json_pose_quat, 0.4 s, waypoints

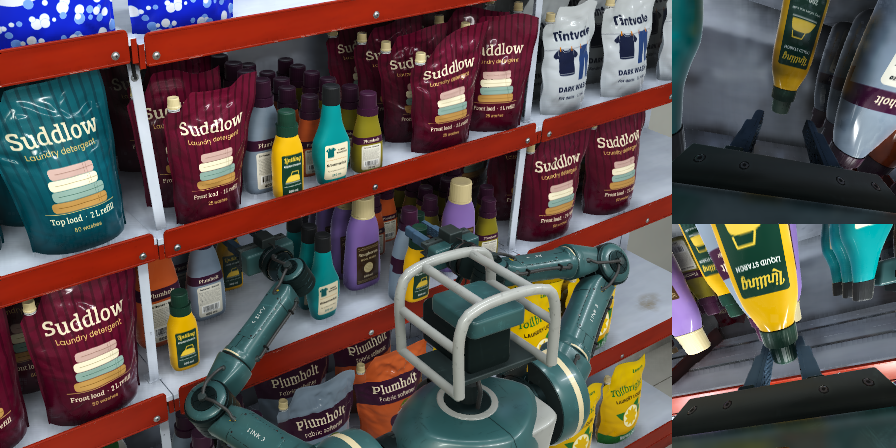R 408 -196 1248, 100 0 0, 0 100 0, 31. L 662 78 1201, 100 4 0, -4 100 0, 56. Base. Camera -830 854 2121, 73 -50 -47, -56 -83 0
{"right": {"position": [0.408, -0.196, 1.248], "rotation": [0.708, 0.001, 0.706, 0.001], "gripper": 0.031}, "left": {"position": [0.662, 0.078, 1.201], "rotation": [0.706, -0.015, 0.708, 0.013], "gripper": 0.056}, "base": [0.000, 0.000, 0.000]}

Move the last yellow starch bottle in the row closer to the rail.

{"right": {"position": [0.408, -0.196, 1.249], "rotation": [0.709, 0.001, 0.706, 0.001], "gripper": 0.000}, "left": {"position": [0.683, 0.076, 1.201], "rotation": [0.706, -0.014, 0.708, 0.012]}}
